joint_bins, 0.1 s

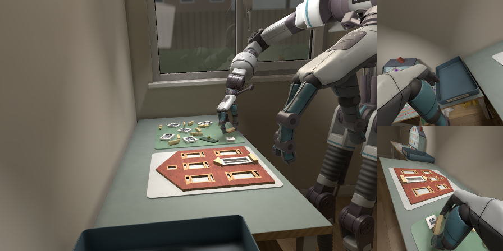R joints 16 79 -49 121 45 -25 35, 430 -325 62, -5 19 -98, 93 38 2, 37, tips 21 18 154, 21 96 155, 9 55 83. L joints 32 58 -15 102 52 -73 19, 672 483 282, 0 0 -100, -100 0 0, 119, tips 21 13 152, 30 -130 154, 6 -130 154. Torso joints 568. Base. Camera 977 780 418, -28 -92 -26, -95 30 -5

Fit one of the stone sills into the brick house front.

123 126 132 134 105 115 139 48 128 128 128 128 128 128 128 128 128 128 128 128 128 128 128 128 255 128 128 128 128 128 128 128 128 128 128 128 128 128
